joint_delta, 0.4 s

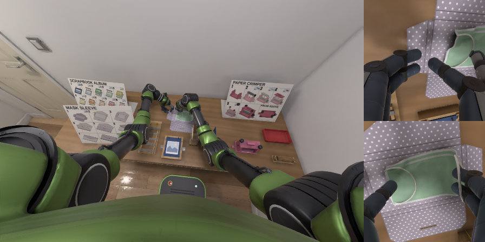R joints -24 27 69 23 -68 112, 643 41 67, 23 -15 -96, -13 -98 12, 77, tips 0 -48 146, 12 46 147, -12 46 147. L joints 6 32 54 52 -95 81, 644 167 54, -2 -22 -97, -5 -97 22, 9, tips 0 14 145, 12 -12 146, -12 -13 147. Torso joints 672. Base. Head 6 60. Camera 101 8 861, 49 5 -87, 10 -99 0

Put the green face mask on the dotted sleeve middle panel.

R516509463519498480509t500496499i500504500m500504500 L529535353585522401501t500500500i500500500m500500500 B500500500
